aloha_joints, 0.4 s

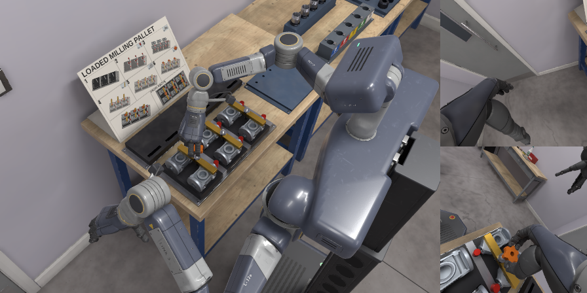R joints 17 86 -92 70 120 -68 -66, 469 37 127, 0 0 -100, -37 93 0, 29, tips 15 24 124, 24 67 125, 6 68 125, -10 42 56, -22 42 51. L joints 87 87 -60 107 72 -97 31, 403 439 271, -13 7 -99, -93 -35 10, 96, tips 15 12 123, 21 -106 124, 4 -106 125, -13 -107 122, -28 -104 102. Torso joints 616. Base. Camera -4 662 1215, 31 -50 -81, -83 -56 3
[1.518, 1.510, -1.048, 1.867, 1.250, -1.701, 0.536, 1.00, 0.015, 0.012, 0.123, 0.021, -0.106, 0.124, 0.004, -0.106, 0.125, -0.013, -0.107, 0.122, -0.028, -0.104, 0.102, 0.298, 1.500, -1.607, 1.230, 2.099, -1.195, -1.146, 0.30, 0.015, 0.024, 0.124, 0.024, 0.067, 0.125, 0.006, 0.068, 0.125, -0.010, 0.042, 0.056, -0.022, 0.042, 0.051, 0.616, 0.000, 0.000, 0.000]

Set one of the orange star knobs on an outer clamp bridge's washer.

[1.518, 1.511, -1.048, 1.867, 1.250, -1.701, 0.535, 1.00, 0.015, 0.012, 0.123, 0.021, -0.106, 0.124, 0.004, -0.106, 0.125, -0.013, -0.107, 0.122, -0.028, -0.104, 0.102, 0.294, 1.472, -1.616, 1.218, 2.081, -1.183, -1.162, 0.14, 0.017, 0.046, 0.118, 0.023, 0.056, 0.123, 0.006, 0.057, 0.121, -0.011, 0.042, 0.056, -0.021, 0.041, 0.051, 0.616, 0.000, 0.000, 0.000]
